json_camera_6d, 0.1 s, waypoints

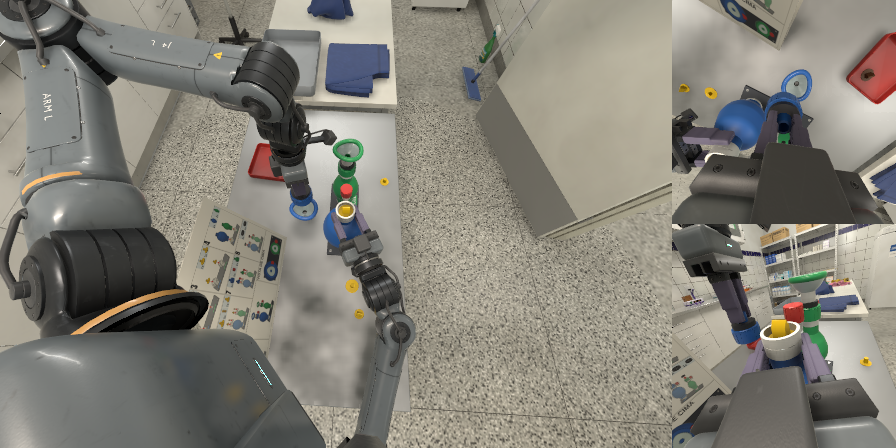R 23 -24 611, -37 -86 35, 93 -34 14, 47. L -94 -95 606, 0 39 92, -25 -89 38, 20. Base. Head 49 67. Camera 1508, 0 -39 -92
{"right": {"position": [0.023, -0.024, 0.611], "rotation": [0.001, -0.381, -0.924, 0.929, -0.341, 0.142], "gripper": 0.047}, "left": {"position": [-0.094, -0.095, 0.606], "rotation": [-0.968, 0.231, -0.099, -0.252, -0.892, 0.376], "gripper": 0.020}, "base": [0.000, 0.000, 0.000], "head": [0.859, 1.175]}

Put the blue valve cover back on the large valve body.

{"right": {"position": [0.024, -0.024, 0.611], "rotation": [-0.001, -0.381, -0.925, 0.931, -0.337, 0.138], "gripper": 0.037}, "left": {"position": [-0.081, -0.141, 0.573], "rotation": [-0.518, 0.789, -0.330, -0.855, -0.478, 0.202], "gripper": 0.000}, "base": [0.000, 0.000, 0.000], "head": [0.857, 1.175]}
